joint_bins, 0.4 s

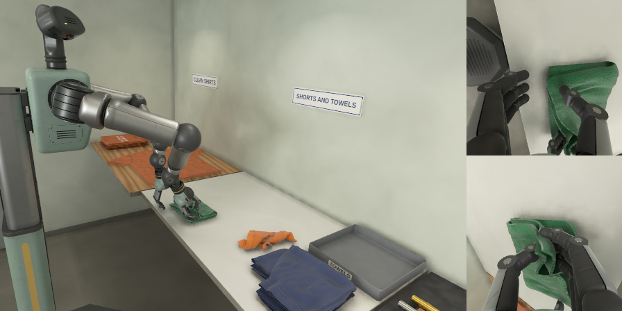R joints 74 28 -118 99 -41 -48 -30, 539 -122 42, 50 -1 -86, -86 -2 -50, 3, tips 0 -7 143, 23 2 145, 0 14 147, -23 6 144. L joints 79 12 -120 94 -55 -25 -16, 475 39 38, 21 -1 -98, 97 -10 21, 50, tips 0 35 145, 23 -33 147, 0 -33 147, -23 -33 147. Torso joints 863. Base. Camera -41 -1260 722, 54 79 -30, 83 -55 5

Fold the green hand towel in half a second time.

129 123 142 113 94 170 137 20 128 114 133 128 137 130 128 134 130 128 135 130 128 128 128 128 128 128 128 102 128 128 128 128 128 128 128 128 128 128 128 128 128 128 128 128
